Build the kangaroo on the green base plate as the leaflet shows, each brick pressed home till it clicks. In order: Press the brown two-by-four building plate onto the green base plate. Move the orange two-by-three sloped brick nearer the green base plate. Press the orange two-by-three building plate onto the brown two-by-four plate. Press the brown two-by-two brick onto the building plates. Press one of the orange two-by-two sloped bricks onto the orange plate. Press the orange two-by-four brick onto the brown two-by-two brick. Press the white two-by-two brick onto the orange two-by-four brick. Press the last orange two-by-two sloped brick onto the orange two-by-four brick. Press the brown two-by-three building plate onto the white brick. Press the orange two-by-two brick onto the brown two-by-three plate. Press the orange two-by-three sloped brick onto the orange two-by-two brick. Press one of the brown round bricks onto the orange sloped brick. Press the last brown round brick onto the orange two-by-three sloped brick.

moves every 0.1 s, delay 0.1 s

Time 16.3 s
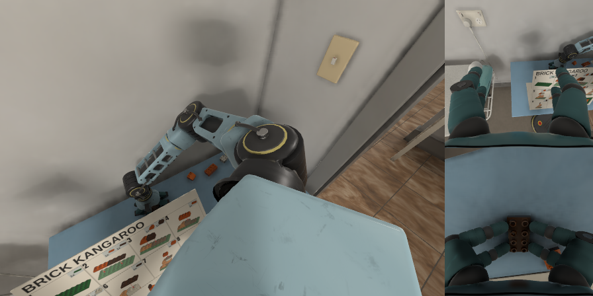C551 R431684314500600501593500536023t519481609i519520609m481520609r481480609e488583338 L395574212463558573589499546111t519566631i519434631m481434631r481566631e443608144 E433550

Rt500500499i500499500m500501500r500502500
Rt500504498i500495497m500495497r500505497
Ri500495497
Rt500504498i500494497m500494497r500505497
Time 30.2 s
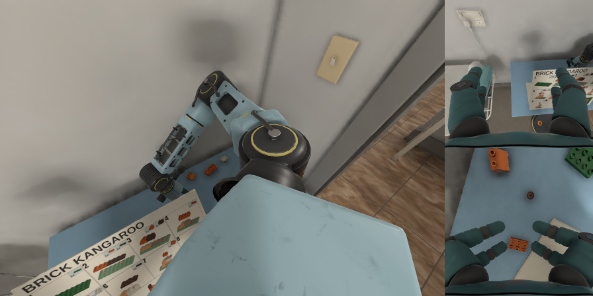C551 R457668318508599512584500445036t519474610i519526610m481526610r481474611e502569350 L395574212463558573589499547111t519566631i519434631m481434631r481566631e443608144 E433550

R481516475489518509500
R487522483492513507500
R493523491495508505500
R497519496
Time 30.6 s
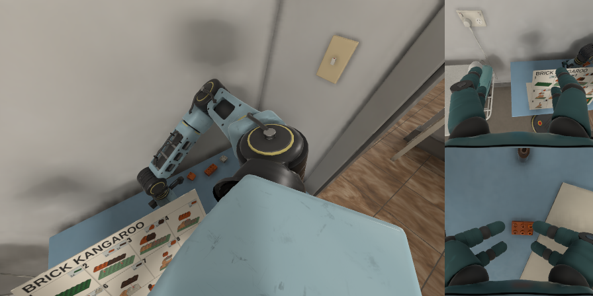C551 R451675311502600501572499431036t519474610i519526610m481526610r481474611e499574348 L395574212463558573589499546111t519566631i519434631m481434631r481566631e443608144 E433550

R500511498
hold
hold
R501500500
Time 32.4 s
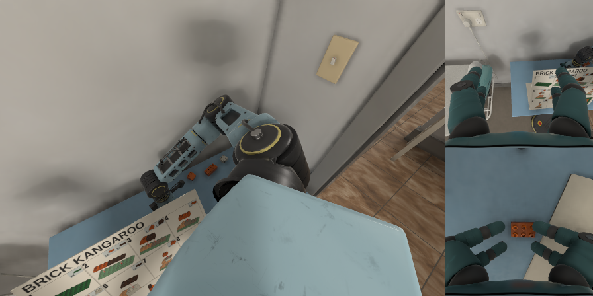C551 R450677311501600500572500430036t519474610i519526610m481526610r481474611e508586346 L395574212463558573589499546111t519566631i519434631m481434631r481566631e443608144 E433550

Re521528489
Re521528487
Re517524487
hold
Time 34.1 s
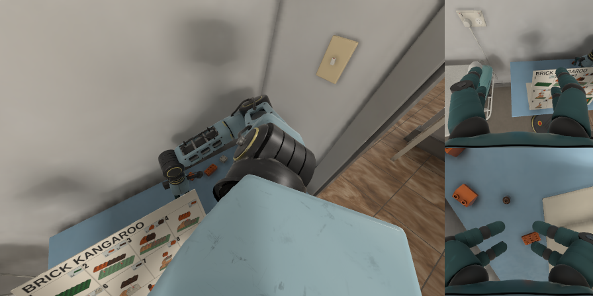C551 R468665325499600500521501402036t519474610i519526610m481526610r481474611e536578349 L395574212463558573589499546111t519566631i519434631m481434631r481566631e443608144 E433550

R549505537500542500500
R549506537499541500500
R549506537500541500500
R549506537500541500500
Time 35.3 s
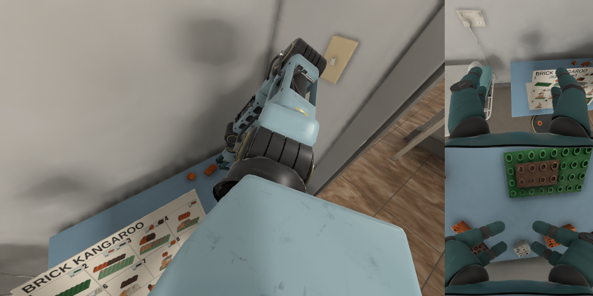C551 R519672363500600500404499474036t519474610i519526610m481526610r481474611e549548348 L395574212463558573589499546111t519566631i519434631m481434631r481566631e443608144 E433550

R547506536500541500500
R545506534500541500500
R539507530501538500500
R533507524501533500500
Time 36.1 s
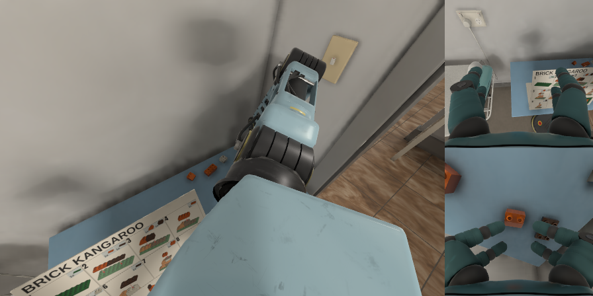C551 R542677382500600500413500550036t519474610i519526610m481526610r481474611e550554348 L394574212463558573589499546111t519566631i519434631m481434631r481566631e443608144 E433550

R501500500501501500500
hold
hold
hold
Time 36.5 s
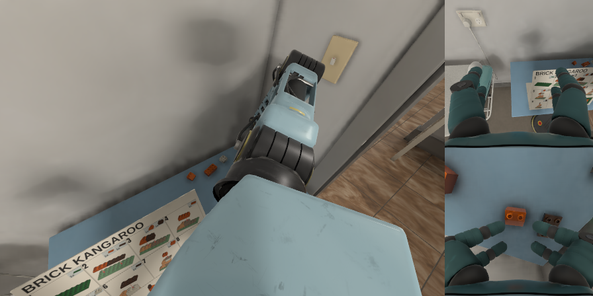C551 R543678382500600500414500552036t519474610i519526610m481526610r481474611e550554348 L394574212463558573589499546111t519566631i519434631m481434631r481566631e443608144 E433550

hold
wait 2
R500499498
hold
hold
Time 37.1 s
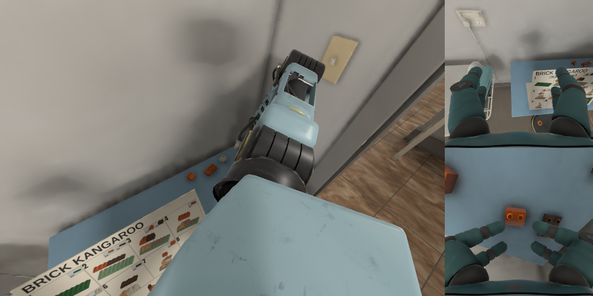C551 R542678382500600500414500552036t519474610i519526610m481526610r481474611e550554348 L394574212463558573589499546111t519566631i519434631m481434631r481566631e443608144 E433550

hold
R498494497t500499501i500501501m500501501r500499501
R494488495
R487478490498501501500t500499501i500501501
R482468487496503502500
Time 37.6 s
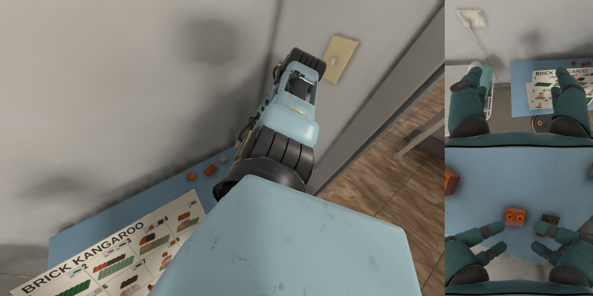C551 R541675381500600500414500552037t519473611i519527611m481527611r481473611e550551347 L394574212463558573589499547111t519566631i519434631m481434631r481566631e443608144 E433550

R475459483493505504500
R471452481492506506500
R469449479490507507500
R468447479490507508500
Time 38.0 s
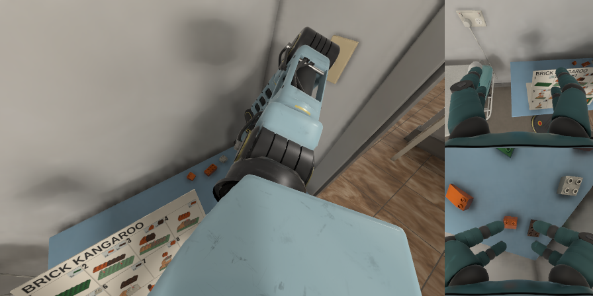C551 R532661376495600493418500557038t519473611i519527611m481527611r481473611e552538344 L394574212463558573589499547111t519566631i519434631m481434631r481566631e443608144 E433550

R468447478489508508500
R468447478489508509500
R468447478488508509500
R468448479489508510500
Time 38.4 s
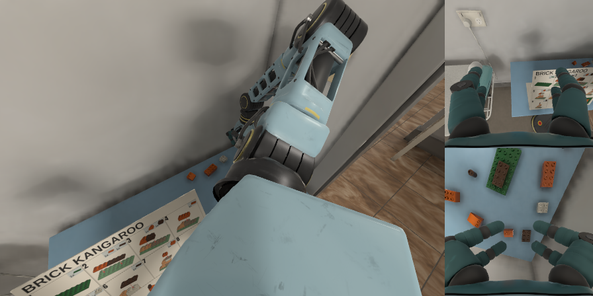C551 R521643368485597483423499564038t519473611i519527611m481527611r481473611e556528337 L394574212463558573589499547111t519566631i519434631m481434631r481566631e443608144 E433550

R471452480489508509500e517488480
R475458482490507509500e518494482
R482468486492506507500e516499486
R487477491494504506500e513502491
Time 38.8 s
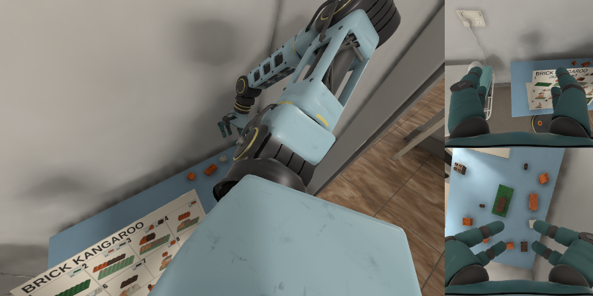C551 R511626362474593474429500571038t519473611i519527611m481527611r481473611e561524331 L394574212463558573589499546111t519566631i519434631m481434631r481566631e443608144 E433550

R493487495
hold
hold
hold
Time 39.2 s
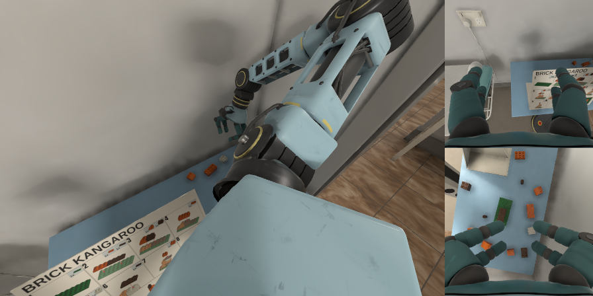C551 R508622360470591471431500573038t519473611i519527611m481527611r481473611e563524330 L394574212463558573589499546111t519566631i519434631m481434631r481566631e443608144 E433550

R502502500500497500500i500499500m500499500r500501500
R505507501501493499500t500502499i500496499m500496499r500504499
R510515504503485498500t500501500i500499500m500499500r500501500
R516524507505476496500t500502499i500497499m500497499r500503499
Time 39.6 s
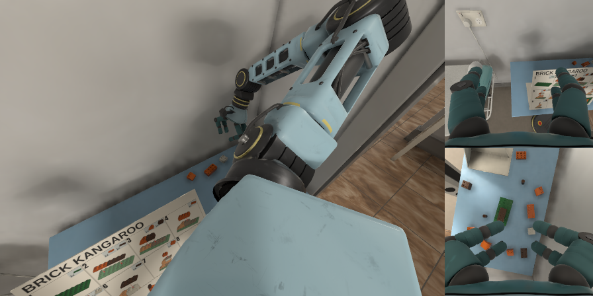C551 R509624361472591470428500569035t519474611i519525611m481525611r481475611e562526332 L394574212463558573589499546111t519566631i519434631m481434631r481566631e443608144 E433550

R522533511507468495500t500499500i500501500m500501500r500499500
R526540513509464495500t500499500
R528544513510461496500t500499500i500502500
R529545513511460497500m500501500r500499500
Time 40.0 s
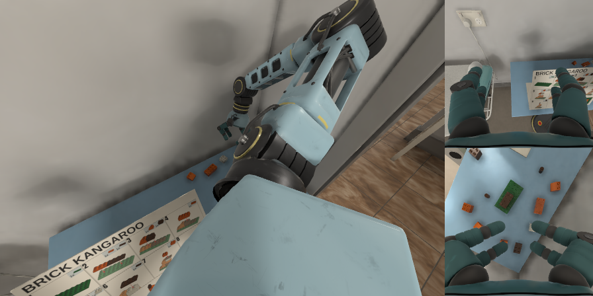C551 R517636365487594470407499538035t519474611i519525611m481525611r481475611e559533338 L394574212463558573589499546111t519566631i519434631m481434631r481566631e443608144 E433550

R530544513511460498500
R530544513511460499500
R531544513512459500500
R531545513512459502500
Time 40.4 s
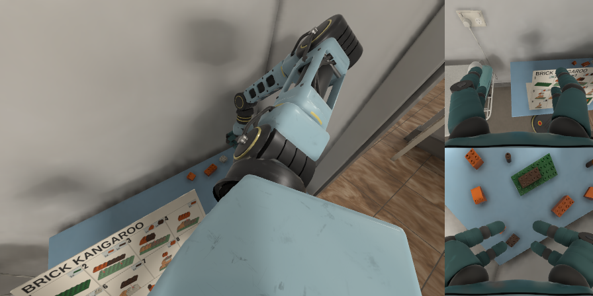C551 R527652370501598479400499490036t519474611i519526611m481526611r481474611e557541342 L394574212463558573589499546111t519566631i519434631m481434631r481566631e443608144 E433550

R531545513511459503500
R530544513511460504500
R528540512510463505500
R524535510508468505500
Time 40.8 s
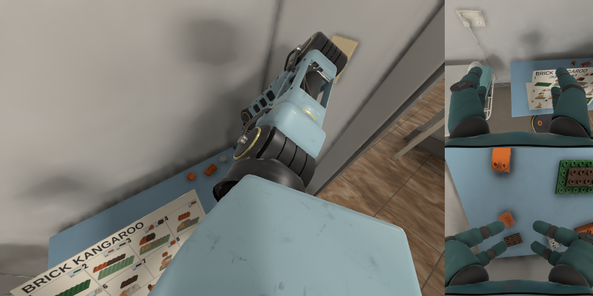C551 R537668375503600492417498445037t519474611i519526611m481526611r481474611e555548345 L394574212463558573589499546111t519566631i519434631m481434631r481566631e443608144 E433550

R518526507506476503500
R511518504505484502500
R506510502503491501500
hold
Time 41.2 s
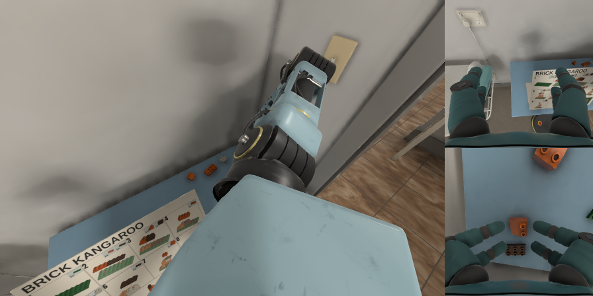C551 R543677377500600499435499424037t519474611i519526611m481526611r481474611e554553346 L394574212463558573589499546111t519566631i519434631m481434631r481566631e443608144 E433550

hold
R500499499
hold
hold
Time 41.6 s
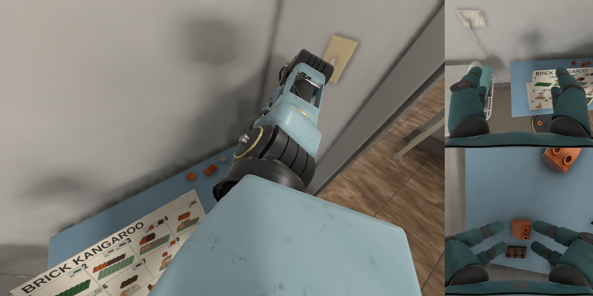C551 R543678378500600500437500422037t519474611i519526611m481526611r481474611e554554346 L394574212463558573589499546111t519566631i519434631m481434631r481566631e443608144 E433550

R500495496
R499490492
R497482485
R496475479
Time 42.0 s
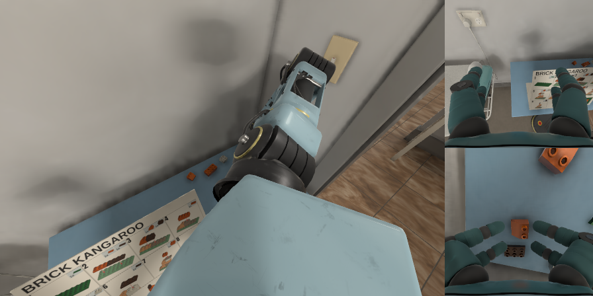C551 R543676376500600500437500423037t519474611i519526611m481526611r481474611e555550345 L394574212463558573589499547111t519566631i519434631m481434631r481566631e443608144 E433550

R495470475
R495470474
R496475478
R497482484
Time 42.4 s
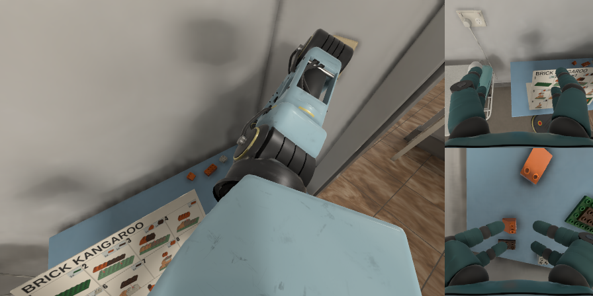C551 R541666368500600501437501423037t519474611i519526611m481526611r481474611e557540342 L394574212463558573588499547111t519566631i519434631m481434631r481566631e443608144 E433550

R498490491
hold
hold
hold
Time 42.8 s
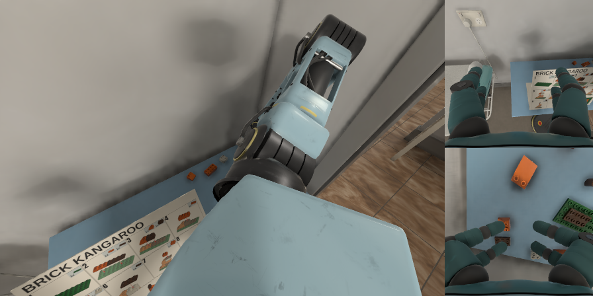C551 R540663365500600500437500423037t519474611i519526611m481526611r481474611e558537341 L394574212463558573589499546111t519566631i519434631m481434631r481566631e443608144 E433550

B500500499
B503502490
B509506474
B516510457
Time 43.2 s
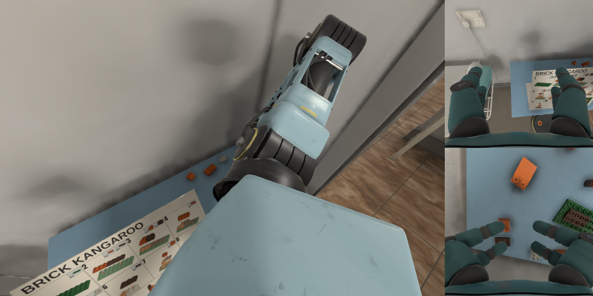C551 R540663365500600500437500423037t519474611i519526611m481526611r481474611e558537340 L394574212463558573589499546111t519566631i519434631m481434631r481566631e440608145 E433550

B520512445
B523513439
B523513439
B520511445
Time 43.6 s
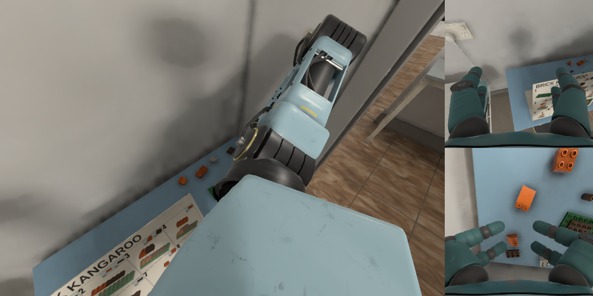C551 R540663366500600500437500423037t519474611i519526611m481526611r481474611e559537340 L394574212463558573589499546111t519566631i519434631m481434631r481566631e440608146 E433550

B515509457
B509505474
hold
hold
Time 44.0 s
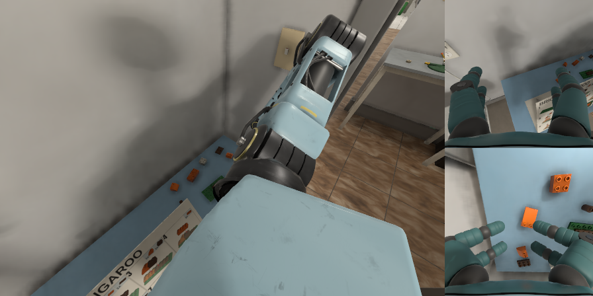C551 R541663365500600500437500423037t519474611i519526611m481526611r481474611e559537341 L395574212463558573589499546111t519566631i519434631m481434631r481566631e444608144 E433550

hold
hold
hold
hold
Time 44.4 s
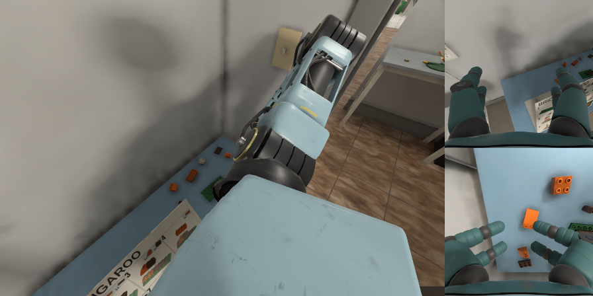C551 R540663365500600500437500423037t519474611i519526611m481526611r481474611e557537341 L394574212463558573589499546111t519566631i519434631m481434631r481566631e442608144 E433550

hold
hold
R501502495
R500505489
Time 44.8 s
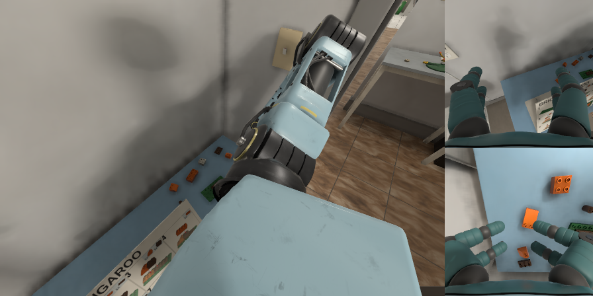C551 R540663365500600500437500423037t519474611i519526611m481526611r481474611e557537341 L394574212463558573589499546111t519566631i519434631m481434631r481566631e443608144 E433550

R499510480500501500500
R499514473500503500500
R499519463500504500500
R498523457500505500500
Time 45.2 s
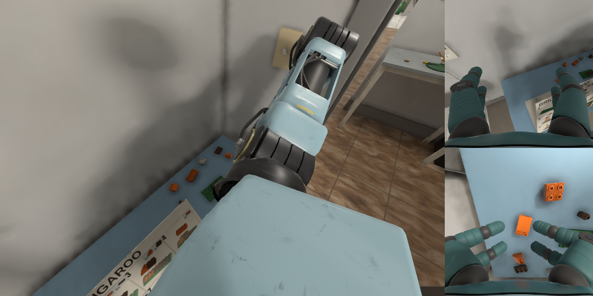C551 R540668357500600500435500424037t519474611i519526611m481526611r481474611e555539343 L394574212463558573589499547111t519566631i519434631m481434631r481566631e443608144 E433550

R497523457500505501500
R497522462500504501500
R498518474500503501500
R499514485
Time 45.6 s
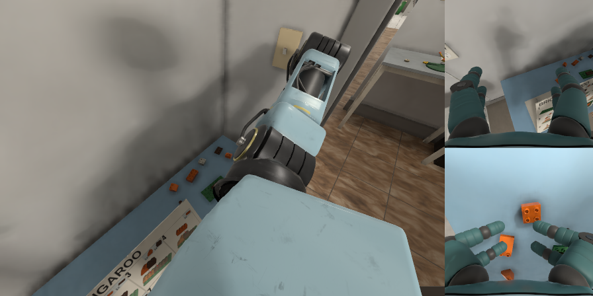C551 R539676344500600500431500428037t519474611i519526611m481526611r481474611e557546344 L394574212463558573589499546111t519566631i519434631m481434631r481566631e443608144 E433550

R500508493
hold
hold
R500500499
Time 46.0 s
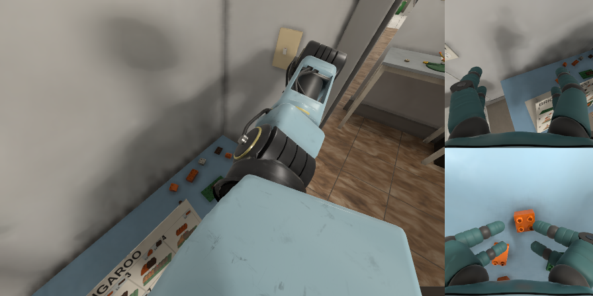C551 R539678342500600500431499428037t519474611i519526611m481526611r481474611e557548344 L394574212463558573589499546111t519566631i519434631m481434631r481566631e443608144 E433550

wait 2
R500494500
R500488500
R500479501
R500475503e504477492
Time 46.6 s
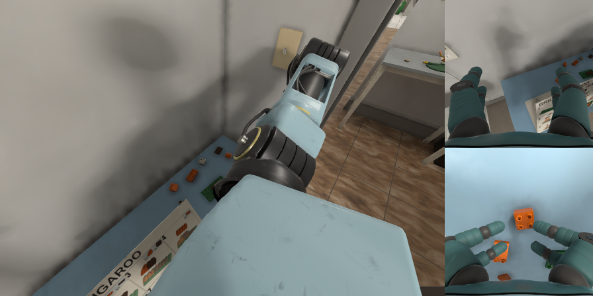C551 R539674342500600500431500428037t519474611i519526611m481526611r481474611e558545343 L394574212463558573589499547111t519566631i519434631m481434631r481566631e443608144 E433550

R498479510500501500500
R496489517500503500500
R493502527500505500500
R491511534500507500500
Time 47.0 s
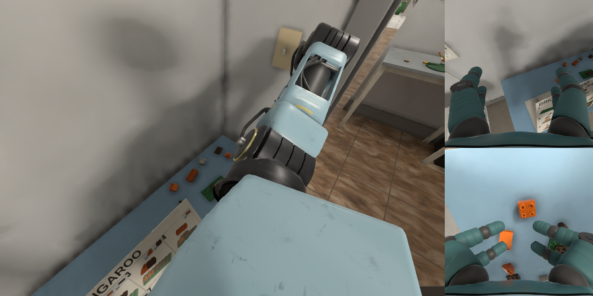C551 R538669348500600500428500430037t519474611i519526611m481526611r481474611e556540343 L394574212463558573589499547111t519566631i519434631m481434631r481566631e443608144 E433550

R490516537500508500500
R491517535501508500500
R494515525501507500500
R497513515
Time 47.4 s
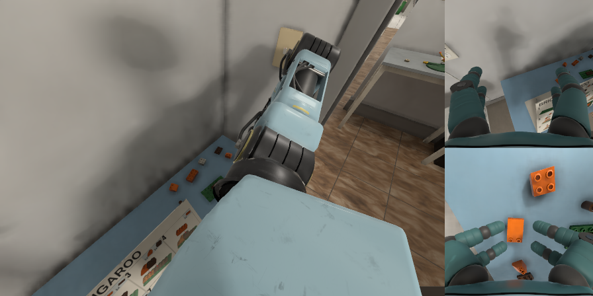C551 R535675359500600499422500437037t519474611i519526611m481526611r481474611e553547346 L394574212463558573589499546111t519566631i519434631m481434631r481566631e443608144 E433550

R499508507
R500503502501501500500
hold
hold
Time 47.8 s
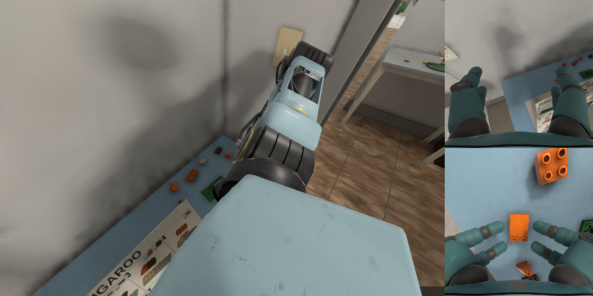C551 R534678361500600500421500439037t519474611i519526611m481526611r481474611e552549347 L394574212463558573589499546111t519566631i519434631m481434631r481566631e443608144 E433550

hold
R501505500500504500500
R502510501500507500500
R502516500
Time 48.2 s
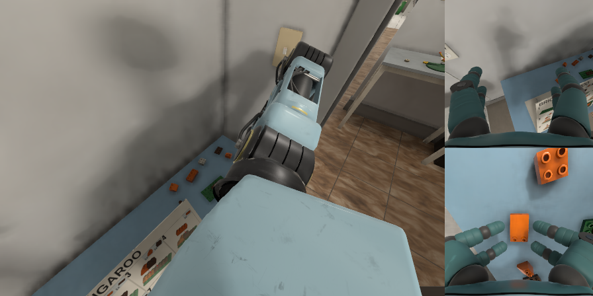C551 R534679362500600500419500442037t519474611i519526611m481526611r481474611e552551347 L394574212463558573589499546111t519566631i519434631m481434631r481566631e443608144 E433550

R502517500500504500500
R501516499500501500500
R501512500
hold
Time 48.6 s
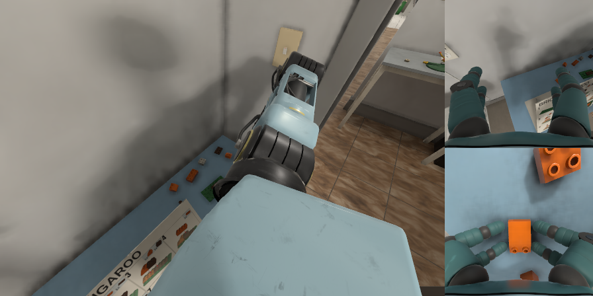C551 R535685362500600500417500444037t519474611i519526611m481526611r481474611e550556348 L394574212463558573589499546111t519566631i519434631m481434631r481566631e443608144 E433550

hold
hold
hold
R501499499t500504499i500496499m500497499r500503499
R501497499
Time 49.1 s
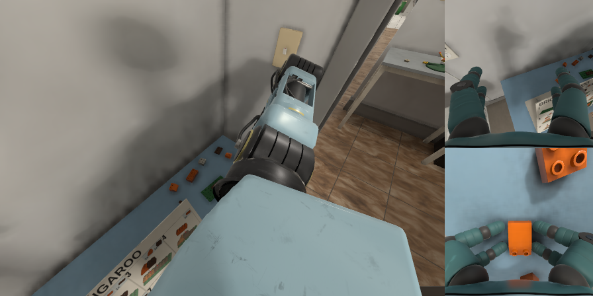C551 R535685362500600500417500444035t519474610i519526610m481526610r481474611e550556348 L394574212463558573589499546111t519566631i519434631m481434631r481566631e443608144 E433550

Rt500503499m500497499
Rt500506499i500494499m500496499r500503499
Rm500494499r500506499
R500499499t500500499i500500499m500499499r500503499
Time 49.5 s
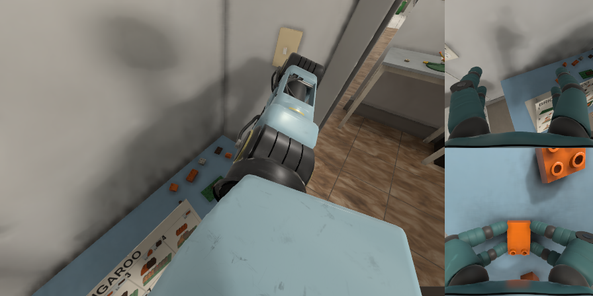C551 R535684362500600500417500444026t519479610i519522610m481522610r481477610e550556348 L394574212463558573589499546111t519566631i519434631m481434631r481566631e443608144 E433550

Rt500504497i500493495m500493496r500507496
Rt500508494i500486491m500486491r500514491
Rt500512493i500482488m500481487r500518487
Rt500509494
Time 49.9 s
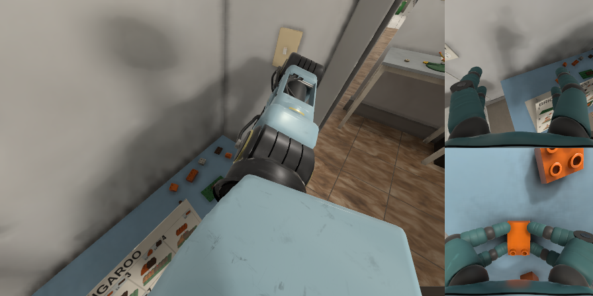C551 R535684362500600500417500444020t519482607i519518607m481521609r481479609e550556348 L394574212463558573589499546111t519566631i519434631m481434631r481566631e443608144 E433550

Ri500486490m500483488
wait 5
R501499499
R501497499
R500492499
R498485498500501500500
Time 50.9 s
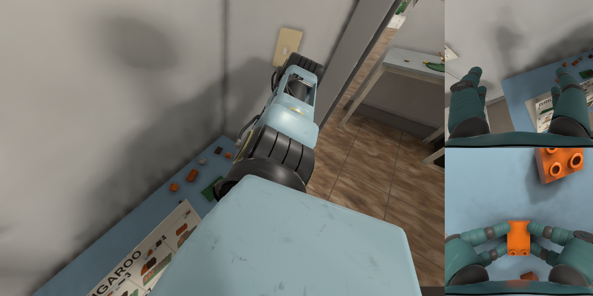C551 R535684361500600500417500444020t519482607i519518607m481520609r481479609e551555348 L394574212463558573589499546111t519566631i519434631m481434631r481566631e443608144 E433550

R491479493500507500500
R483477487500514500500
R475481482500521500500
R471487479500526500500
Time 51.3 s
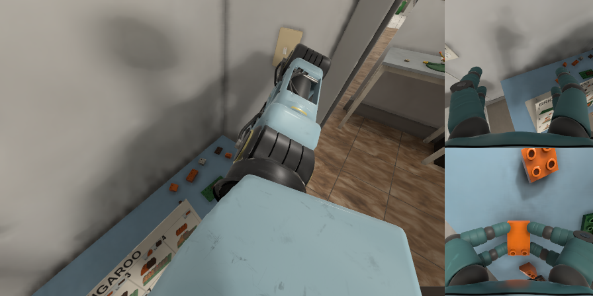C551 R531677359500600500412500453020t519482607i519518607m481520609r481479609e552549347 L394574212463558573589499547111t519566631i519434631m481434631r481566631e443608144 E433550

R468494477500529501500
R467497476500530501500
R467499476500531501500
R466499476500531501500
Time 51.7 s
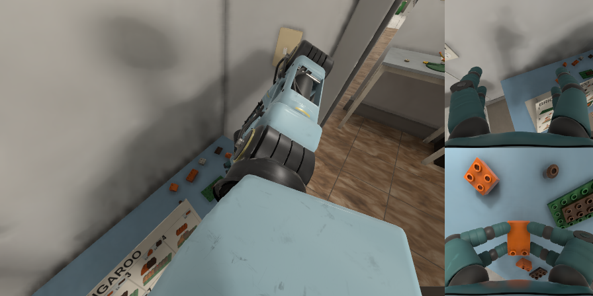C551 R520675351500600500401500485020t519482607i519518607m481520609r481479609e552551347 L394574212463558573589499547111t519566631i519434631m481434631r481566631e443608144 E433550

R467499476500532500500
R467499475500532500500
R467499476500531500500
R467499476500531501500
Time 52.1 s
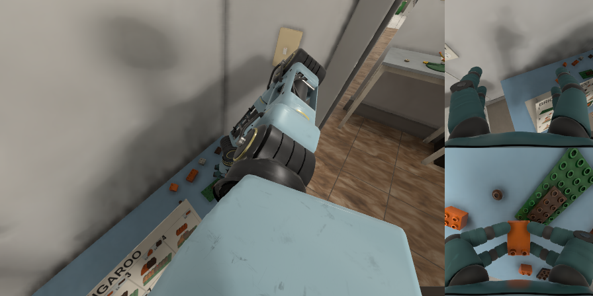C551 R508675343501600500403501524020t519482607i519518607m481520609r481479609e549557348 L394574212463558573589499547111t519566631i519434631m481434631r481566631e443608144 E433550

R466499476500530501500
R467500476500530501500
R467502476500528500500
R469506478500526500500
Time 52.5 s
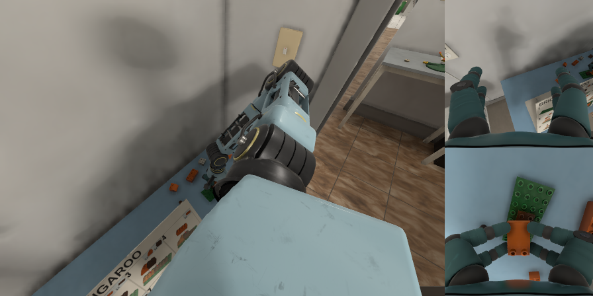C551 R496675335500600500418500557020t519482607i519518607m481520609r481479609e545564350 L395574212463558573589499547111t519566631i519434631m481434631r481566631e443608144 E433550

R477510483500518500500
R486513489
R494510494
hold
